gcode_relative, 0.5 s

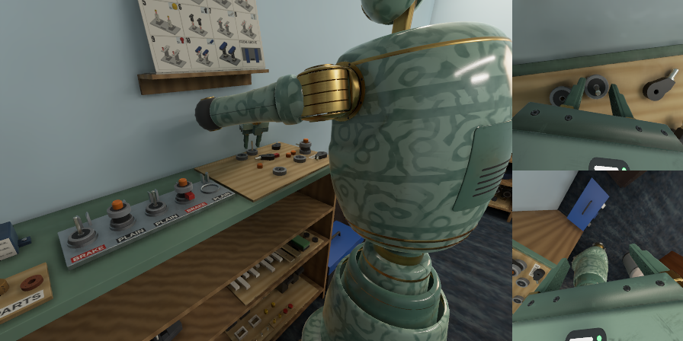R 410 -377 177, 0 0 -100, -38 -93 0, 110. L 602 153 51, 34 -3 -94, -10 -100 -1, 44. Base. Camera -303 611 371, 81 -43 -40, -47 -88 -2

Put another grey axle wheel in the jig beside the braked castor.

T2 G91 G1 X0.1 Y0.8 Z-2.0 A0.0 B0.0 C0.0 S3.6
